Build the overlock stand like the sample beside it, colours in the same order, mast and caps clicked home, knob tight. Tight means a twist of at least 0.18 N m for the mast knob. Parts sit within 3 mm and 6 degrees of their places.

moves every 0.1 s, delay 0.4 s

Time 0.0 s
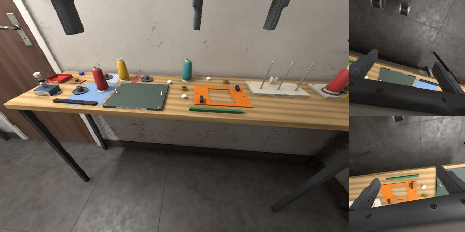C540 R528506316500600500400500501110e577468266 L461504293500600500400500501110e405474255 E500540

hold
E491499
E467498
E434496
E401493
E378491
E368491
E373491
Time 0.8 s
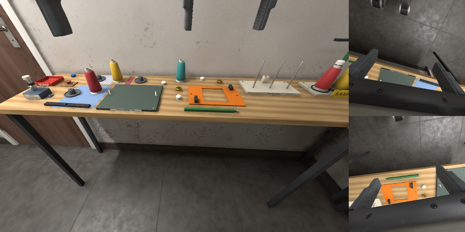C540 R522506317500600500400500494110e574468271 L457504289500600500400500494110e404475248 E496539

E393493
E426495
hold
hold
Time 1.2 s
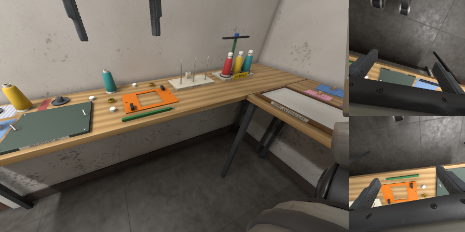C538 R475507315500600500416500446110e544469300 L433505258500600500416500445110e407475196 E467537

hold
hold
hold
hold
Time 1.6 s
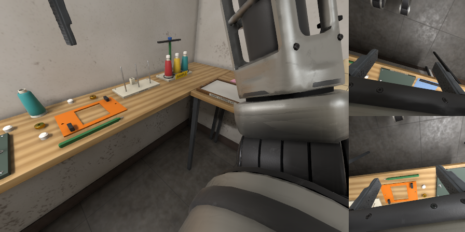C536 R450507302500600500436500423110e520469309 L427505235500600500437500423110e421476168 E449536

hold
R500498500 L500498500
R500493500e500493500 L500493500e500493500
R500487500e500485500 L500486500e500486500
R500480500e500480500 L500480500e500480500
R500475500e499479499 L500476500e501478501
R500474500e499479499 L500474500e501478501
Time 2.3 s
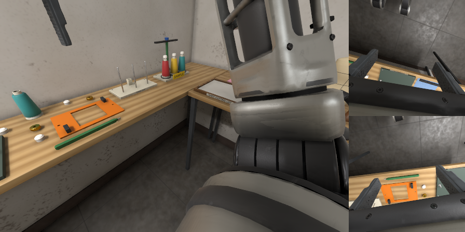C536 R449507301500600500438500422110e519469309 L427505234500600500438500421110e422476166 E448536

R500477500e499480500 L500477500e500479501
R500480500e500480500 L500480500e500480500
R500481500e500480500 L500481500e500480500
R500481500e500480500 L500481500e500480500
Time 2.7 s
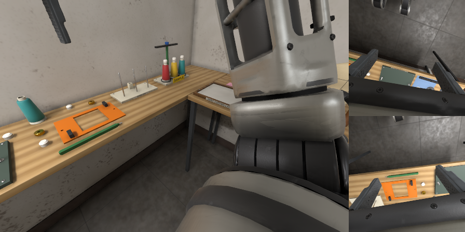C536 R449506301500600500438500422110e518469308 L427504234500600500438500421110e423475167 E448536

R500481500e500480500 L500481500e499480500
R500480500e500480500 L500480500e500480500
R500481500e500480500 L500481500e500480500
R500481500e500480500 L500481500e500480500
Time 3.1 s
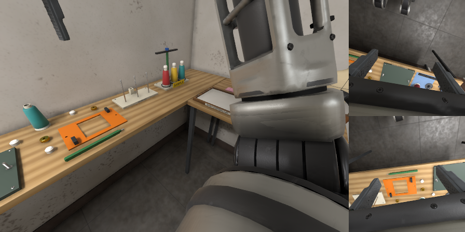C536 R449505301500600500438500422110e518469308 L427504234500600500438500421110e423475167 E448536

R500484500e501480501 L500484500e499481499
R500489500e501483502 L500489500e499484498
hold
hold
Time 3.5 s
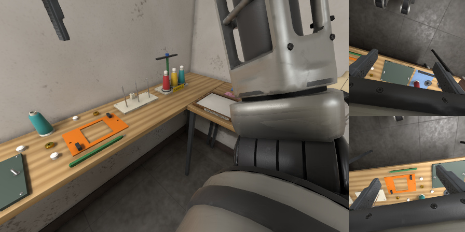C536 R449506301500600500438500422110e518469308 L427504234500600500438500421110e423475167 E448536

hold
hold
hold
R493512500498515498460 L490510498499491499460
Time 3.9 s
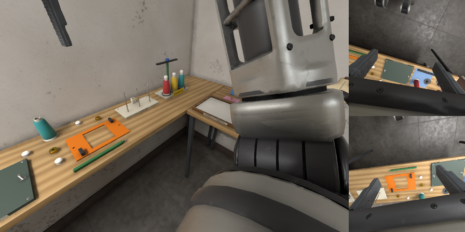C536 R449508301500600500438500422110e519469309 L427506234500600500438500421110e422476166 E448536

R486526500495531495460e483508505 L478522497498480497460
R481534500493538495460e480511508 L468532496498472495460e485516493
R481534500492539496467e483514511 L464536495498467495462e480522493
R481533499492540497500e486515513 L462539495499464495500e481523492
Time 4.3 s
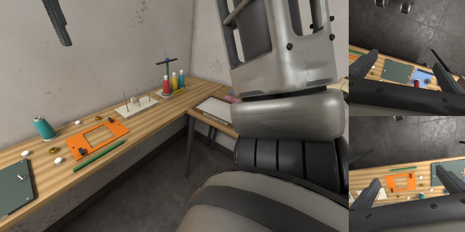C536 R449508301500600500436500423110e519469309 L426506234500600500439500420110e422476166 E448536

R480533500491540498500e490516515 L460541496499463494500e480526491
R479533500491539500500e494515516 L459541496500463494500
R479532501491539501500e497517519 L459541496501463494500e484529490
R479532501492540502500e500514516 L459540496502463494500e485531489
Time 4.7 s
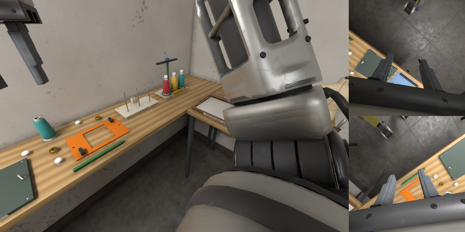C536 R441522301504599487405500470044e511474312 L412520232508600499480500402042e416482164 E448536

R478533501492540504500e502514515 L458541497503463495500e486533489
R477532502493540505500e503510512 L458541498504462496500e489532490
R477532503493540506500e502509510 L457541498504462496500e491530490
R477532504494540507500e500508508 L456540497505463496500
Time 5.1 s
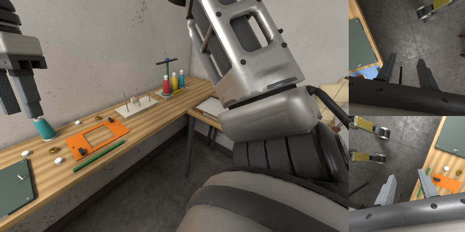C536 R432537301493596475404500529044e508481319 L394538230517598506535500406042e408494160 E448536

R477532505495539508500e497506503 L456540498506463497500
R478531506496538508500e492502497 L456540498506462499500e496523494
R481527505497535508500e486494487 L455541497506462499500
R488516502499522505500e489492486 L453541497507462500500
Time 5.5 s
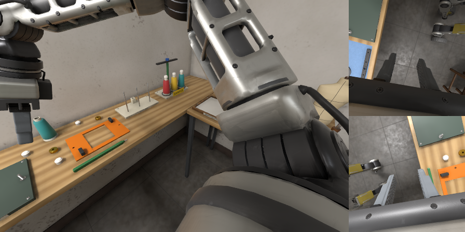C536 R422551302470592476438500578044e509486324 L376557229516596521580499441042e403508156 E448536

Re496495492 L453540497507463501500e496518502
L455538497506464502500
R500500501 L457537497506465503500
L463531497505470503500
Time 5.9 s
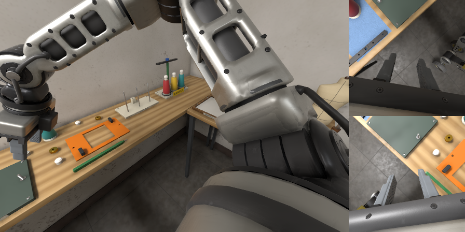C536 R414563304452587491481500598044e505487323 L359573228505594534599499487042e401517153 E448536

L471524498504477503500
L483512500502487502500
hold
L499499501500499501500
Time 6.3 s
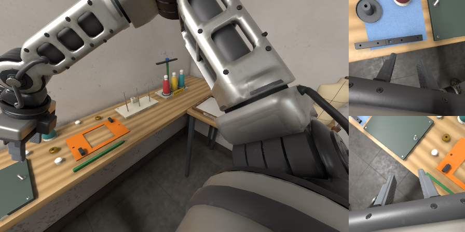C536 R413564304450587494488500599044e504485321 L337592226481590539589500545042e399524156 E448536

hold
hold
hold
B505500506
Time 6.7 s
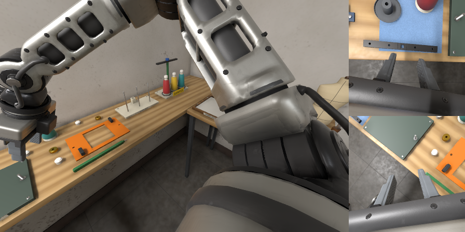C536 R413564304451587494488500599044e504485321 L331597225473589537580500560042e397526159 E448536

B513500518
B523501531
L499502499 B533501542
R499500499 B541502552
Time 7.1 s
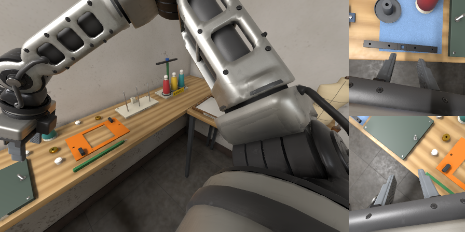C536 R413564304451587494488500599044e504485321 L331596225472588537580500560042e397525159 E448536

L500501499 B547502561
B551503569
B555504574
B557504576
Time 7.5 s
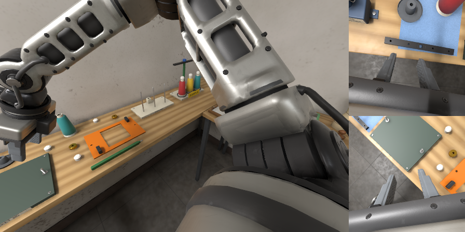C536 R413564304450587494488500599044e507485320 L331596225472588537580500560042e398525160 E448536

R499501500 B557504576
L500500499 B556504574
B553504570
B549503564
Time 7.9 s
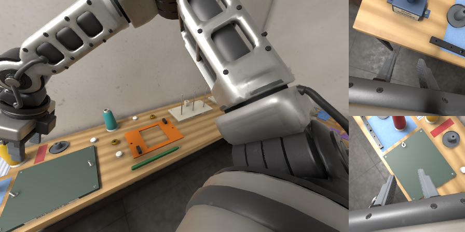C536 R413564304451587494488500599044e509485319 L331596225472588537580500560042e398525160 E448536

B543502557
L500499501 B535502547
B527501536
B518501524
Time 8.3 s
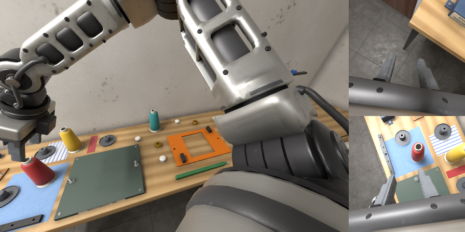C536 R413564304451587494488500599044e508485319 L331597224472589537580500560042e398525160 E448536

L501500501 B508500512
R502499501 L501500502
L501499501
hold
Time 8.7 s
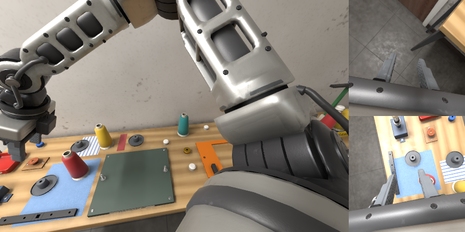C536 R413564304451587494488500599044e506485320 L331597225472588537580500560042e398525159 E448536

hold
hold
hold
R494511502500508500500e489501494
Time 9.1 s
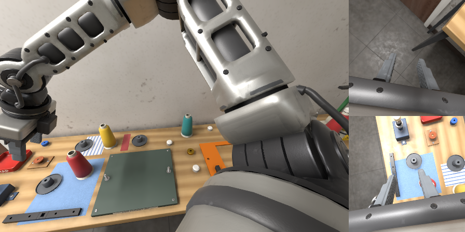C536 R413564304451587494488500599044e504485321 L331596225472588537580500560042e397525159 E448536

R486524503500518500500e476504486
R481534503500525500500e466508478
R479538504500528500500e461514475
R477540504500531501500e459523477
R477541504500532501500e460533482
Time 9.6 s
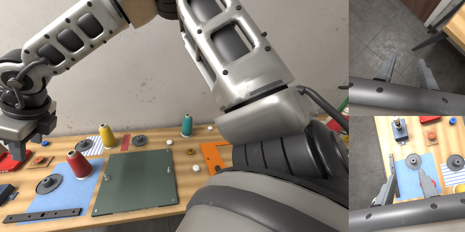C536 R413565305450587495490500599044e502486320 L331597225472588537580500560042e397525159 E448536

R480536503500528501500e468537489
R485528502500522501500e477535494
R492516502500513500500e488522497
Re496508499
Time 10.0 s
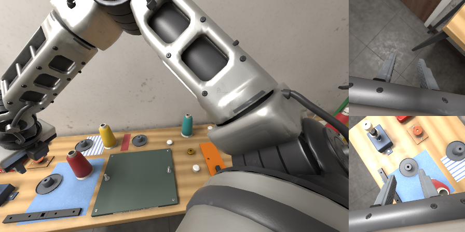C536 R404580306453587514527500596044e486492311 L331596225472588537580500560042e397525159 E448536

hold
hold
hold
hold
